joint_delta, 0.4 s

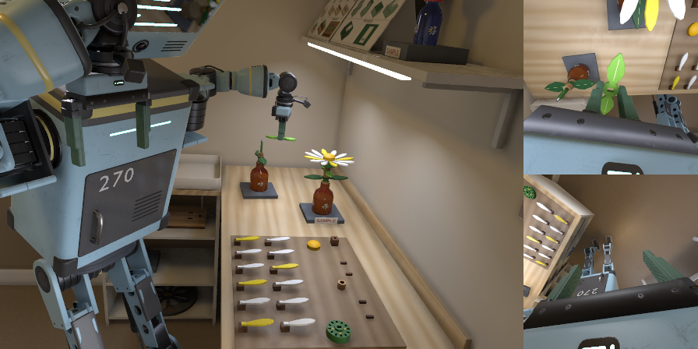R joints 129 46 -65 118 128 -116 85, 302 -206 520, 0 0 -100, 0 -100 0, 110. L joints 98 130 -81 92 95 -93 -14, 68 735 303, -1 -1 -100, 40 -92 0, 26. Torso joints 484. Base. Camera 828 -592 733, -50 79 -36, 83 56 7

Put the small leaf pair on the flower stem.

L500483469257490510410490
